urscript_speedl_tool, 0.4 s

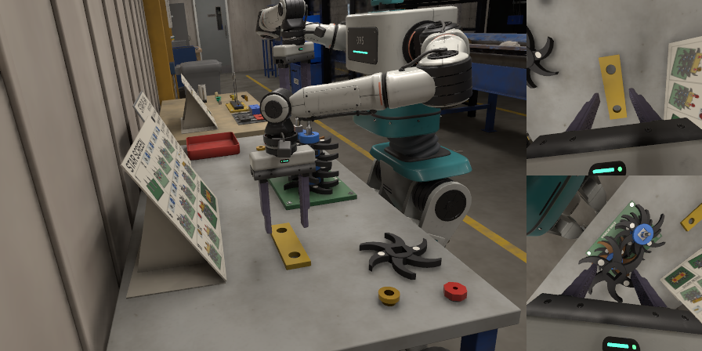R 80 231 1216, 0 100 0, -69 0 -73, 80. L 18 415 808, 0 100 0, -98 0 -19, 70. Base. Camera 1272, -3 35 94, 100 8 0

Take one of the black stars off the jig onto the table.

speedl(in_tool([-0.150, -0.104, 0.001, 0.00, -0.01, 0.03]), a=5) # right
rq_move(115) # right
speedl(in_tool([-0.027, -0.014, -0.178, 0.00, 0.00, 0.00]), a=5) # left
rq_move(107) # left
set_base([0.000, 0.000, 0.000])
